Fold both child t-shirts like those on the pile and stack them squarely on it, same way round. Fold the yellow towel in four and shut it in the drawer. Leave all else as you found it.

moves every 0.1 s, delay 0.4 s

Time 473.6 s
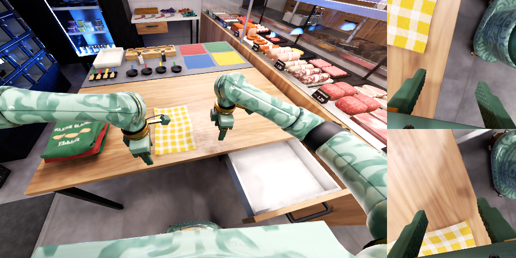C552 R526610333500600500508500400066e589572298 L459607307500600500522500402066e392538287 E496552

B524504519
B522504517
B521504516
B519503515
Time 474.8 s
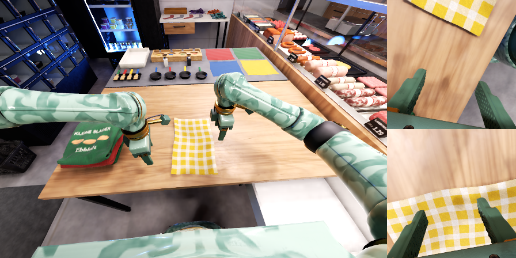C552 R526611333500600500508500400066e588572299 L459607307500600500522500402066e391538288 E496552

R499501500 L504501504500501500500
R498503501 L508503510
R497504501500501500500 L512505516500502500500
R496505501 L515507520500504500500
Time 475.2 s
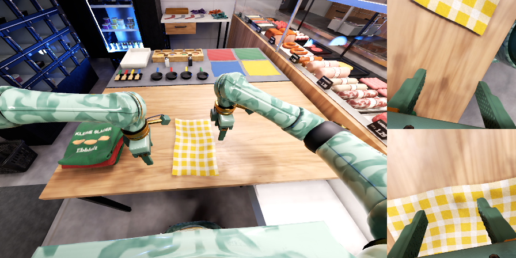C552 R526610333500600500508500400066e588572300 L459607307500600500522500402066e391538288 E496552

R496506502500501500500 L517508522501504500500
R496507502500501500500 L517508522501504500500
R496508502500502500500 L516509522501504500500
R496508501 L516509521501504500500
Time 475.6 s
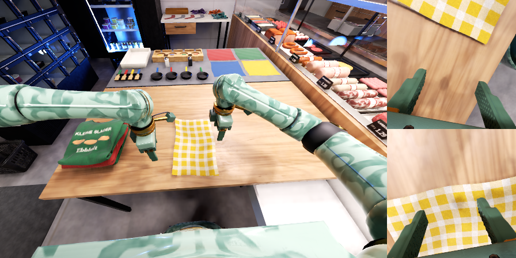C552 R525612334500600500507500400066e587573300 L464608313500600499519499402066e395539291 E496552

R496509501500501500500 L516510521501505499500
R496510502500502500500 L515512521501505499500
R497512502 L514515520501505500500
R497514502500502501500 L513517519501504500500
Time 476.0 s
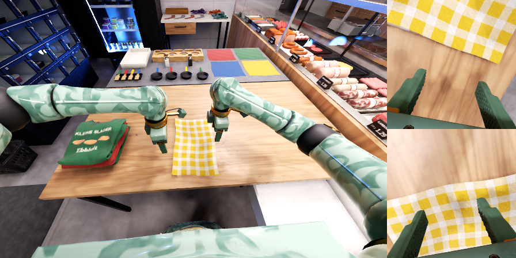C552 R523616335501600500505500400066e585575300 L471612323499600500513500401066e404543296 E496552

R497516502 L512518517501504500500
R497517501500502500500 L510519515501504500500
R498515501 L506517511501503500500
R499512501501501500500e496510494 L503514506501502499500
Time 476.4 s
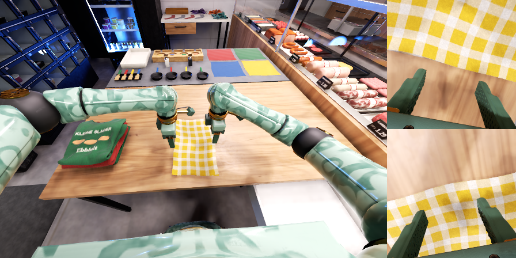C552 R521621336500600500502500400066e582577299 L477618332500600500505500400066e413548299 E496552

R500506500 L501507502
L500502500
hold
R500499500
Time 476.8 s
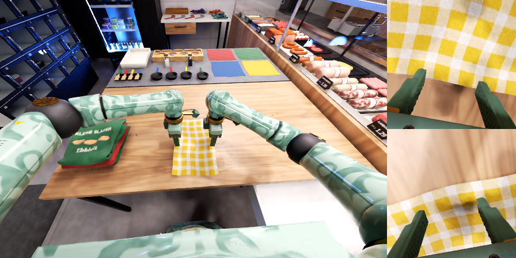C552 R520628337500600500500500400066e580582297 L481626338499600500500500400066e421554300 E496552

hold
hold
R499499500
hold
R499499500
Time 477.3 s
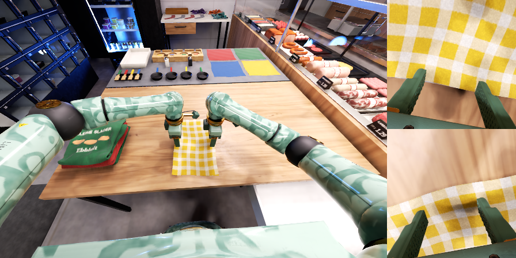C552 R520629337500600500499500400066e579583296 L481628338500600500500500400066e421556300 E496552

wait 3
R501506500 L502506499500501501500
R501512500500499500500 L503513499
R501515500 L503516499
R501514500499499500500 L502515500
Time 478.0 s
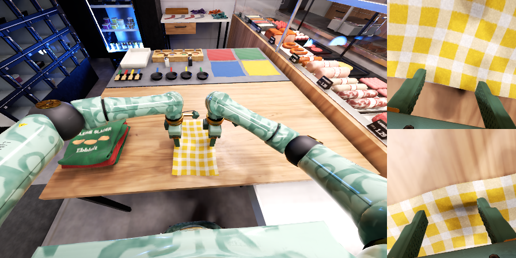C552 R520629337500600500499500400066e579583296 L481628338500600500500500400066e421556300 E496552

R500508499 L502509499
hold
hold
hold
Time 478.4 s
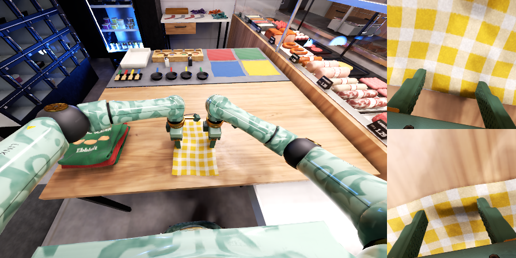C552 R520633337500600500500500400066e578585294 L482633338499600500499500400066e423559300 E496552

hold
hold
hold
L499499500
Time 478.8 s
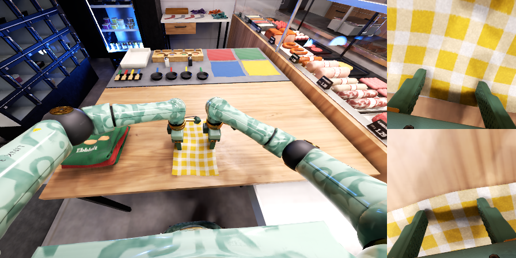C552 R520635337500600499501499400066e578586294 L483635338499600500499500400066e424560300 E496552

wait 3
R500500500 L500501500
R500502500 L500502500
R500503500 L500503499
R500503499 L500503499
R500503499 L500503499
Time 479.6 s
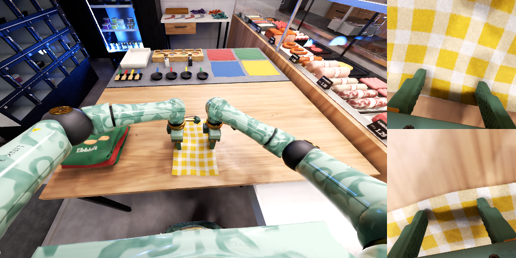C552 R520635337500600499501499400066e578586294 L482635338499600500499500400066e424560300 E496552

R500504500 L500504499
R500504500
R501504500
hold
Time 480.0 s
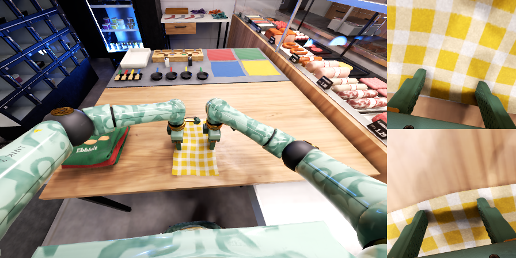C552 R520637337500600499501499400066e578587294 L482636338499600500499500400066e424561300 E496552

R501504500500500500500
R501504500500500500490 L500504499499500500490
R501503500500500500490 L500504499499500500490
hold
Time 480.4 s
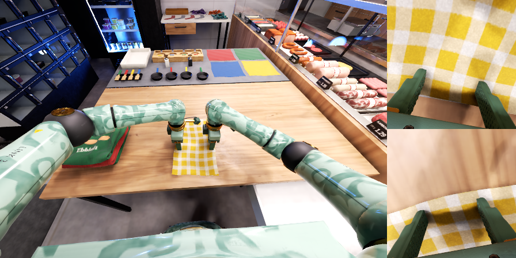C552 R520638338500600500501500400066e577587294 L482636339499600501499501400066e425561300 E496552

L500503499
R500503500500500500493 L500503499499500500493
hold
hold
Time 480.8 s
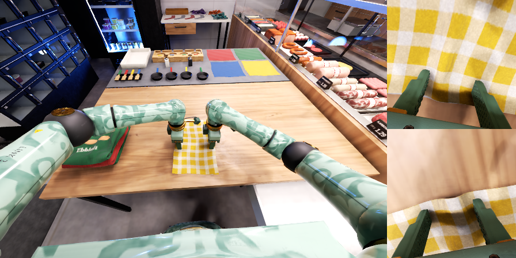C552 R520638338500600500501500400056e578587293 L483636338499600501499501400057e425561300 E496552

L500504499
R501503500500500500492 L500504499499500500492
hold
hold
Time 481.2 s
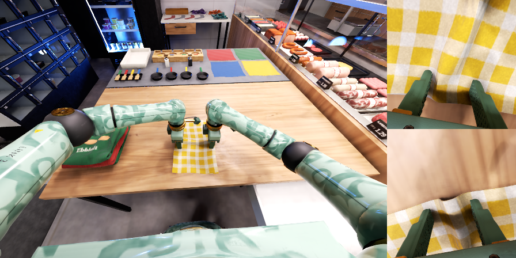C552 R520637338500600500501500400050e578587293 L483636338499600501499501400050e425561300 E496552

R501504500
R501504500500500499492 L500503499499500500492
hold
R501503500 L499504499
hold
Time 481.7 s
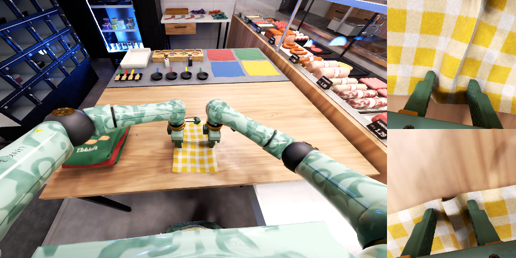C552 R520638338499600500501500400042e578587293 L483636339500600501499501400043e425561300 E496552

R500503500500500500493 L499504499500500500492
hold
hold
R501504499
R501504499499500500492 L500504499499500500493
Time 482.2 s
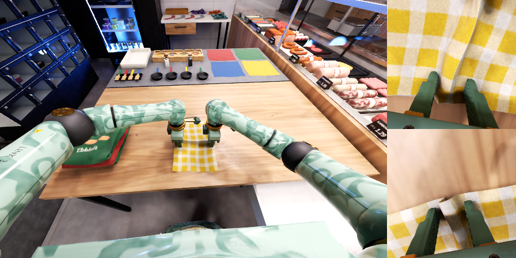C552 R520638338500600500501500400035e577587294 L483636338500600500499500400035e425561300 E496552

R501503500
R500503500500500500500
hold
R500504500500500500492 L499504499499500500490
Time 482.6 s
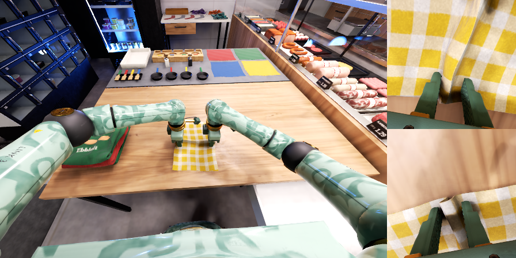C552 R520638337500600500501500400021e578587294 L483636338500600501498501400022e424561300 E496552

L499503499499500500490
R501503499
L499504500
R501503500500500500493 L499504500500500501496
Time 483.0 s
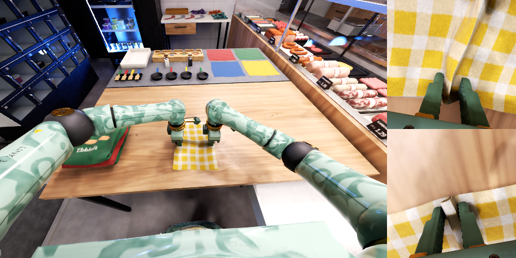C552 R520638338500600500501500400014e578587294 L483636338500600501498501400013e424561300 E496552

hold
R501504500
hold
R501504500499501499494 L499504499499499500495
hold
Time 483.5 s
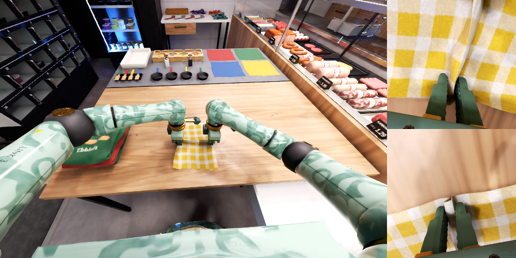C552 R520637338499600500501500400012e578587294 L483636339499600501498501400007e425561300 E496552

R501503500500500500500
hold
hold
R501504500
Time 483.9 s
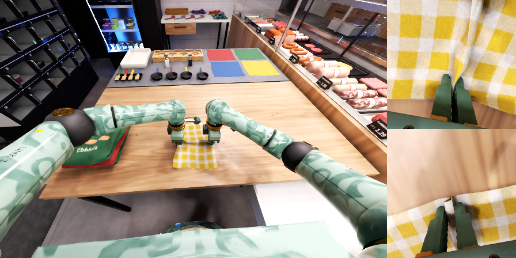C552 R520638338500600500501500400012e578587294 L483636338500600500499500400004e425561300 E496552

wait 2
R501500500 L499501500
R501497500 L499497500
R501491501 L499491500
R500486500 L499486499
R500484499500500499500 L499485499
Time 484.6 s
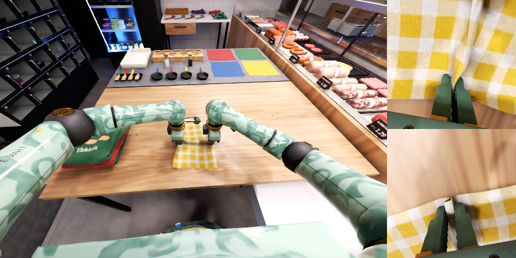C552 R520637337499600500501500400011e578587293 L483636338500600500499500400004e425561300 E496552

R500484500 L500485500
R500485500 L500485500
R501486500 L500485499
R501488500 L500488499
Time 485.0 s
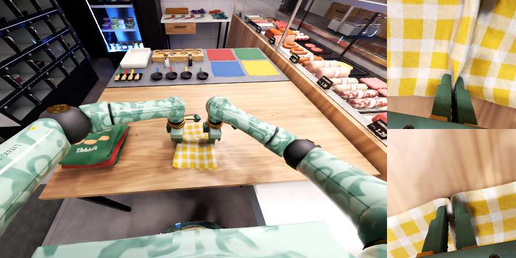C552 R520633337500600500501500400010e579585294 L482632338500600500499500400004e424559300 E496552

R500491500 L500492499
L499496500
R500499499 L499498500
hold
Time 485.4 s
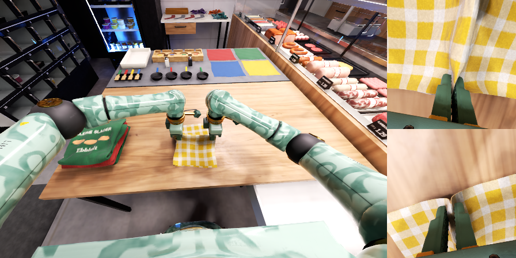C552 R520627337500600500501500400010e579582297 L483625338500600500499500400004e423555301 E496552

hold
hold
R500493500 L500494500
R500486499 L500487500
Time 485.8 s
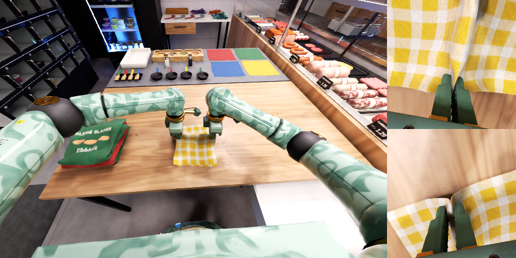C552 R520625337500600500501500400010e580580298 L482624338499600500499500400004e422554301 E496552

R500479499 L501479499500499499500
R500473499500499500500 L501473498
R500470498 L500471498499499500500
R500471497500499500500e503482508 L500471497500499500500
R500471497501499500500e503483507 L501471496501499500500
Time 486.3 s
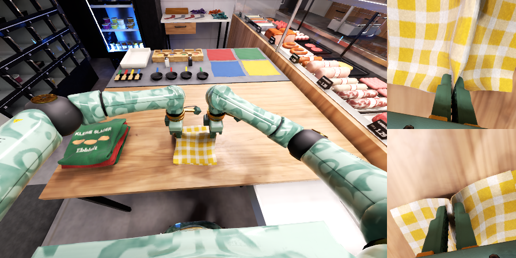C552 R520622337500600500501500400010e580579299 L483621338500600500499500400004e422552301 E496552

R500471495502499500500 L500471494501498500500
R501473493502499500500 L500473491502498500500
R501474491502499500500 L501474490502498500500
R500479492502499500500 L501480490502498501500
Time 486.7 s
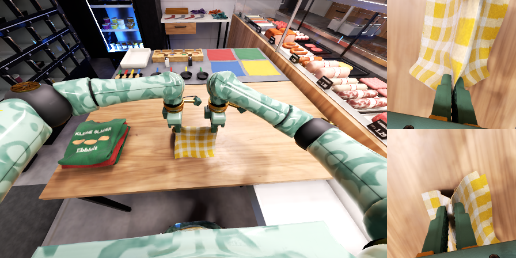C552 R520610337500600500502500400010e582571302 L483609337500600500501500400004e420545302 E496552

R500486494 L500486492
R500493496501500500500 L500492496
hold
hold
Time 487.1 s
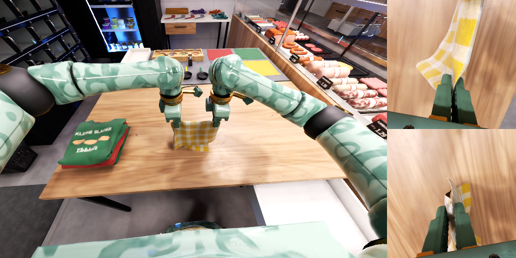C552 R520598334500600504504504400010e585562305 L483597334501600504504504400004e417536301 E496552

L500500499
hold
hold
hold
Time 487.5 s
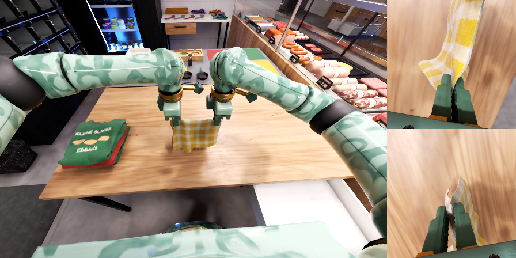C552 R520594332500600505504505400010e586559306 L483593332500600505504505400004e417533301 E496552

hold
hold
hold
B499500499
